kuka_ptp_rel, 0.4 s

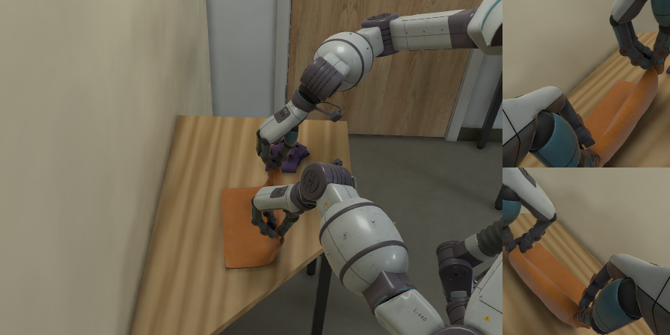R joints 73 44 -56 123 40 -81 45, 650 -82 906, -1 0 -100, 94 35 -1, 0, tips 24 55 152, 30 73 153, 6 63 156. L joints 84 52 -72 123 40 -69 54, 653 119 877, 1 0 -100, -95 31 -1, 0, tips 23 -39 153, 28 -60 154, 6 -56 152. Torso joints 448. Base. Camera 655 1050 2010, 4 -71 -71, -100 -6 0

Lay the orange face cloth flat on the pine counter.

R: PTP_REL {A1 -0.78, A2 0.49, A3 -0.13, A4 0.85, A5 -0.50, A6 0.33, A7 0.23}
R: GRIP(0.5)
L: PTP_REL {A1 -0.53, A2 0.22, A3 -0.12, A4 0.73, A5 -0.71, A6 -0.12, A7 0.55}
